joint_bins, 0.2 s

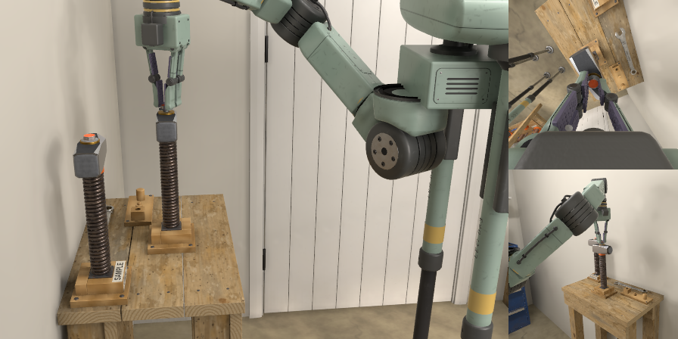R joints 58 124 -69 90 -54 107 157, 670 -12 288, 0 0 -100, 93 -38 0, 16. Torso joints 599. Base. Camera 539 1085 536, -3 -94 -33, -100 3 0

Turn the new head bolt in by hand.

128 129 128 128 129 127 132 1 128 128 128 128
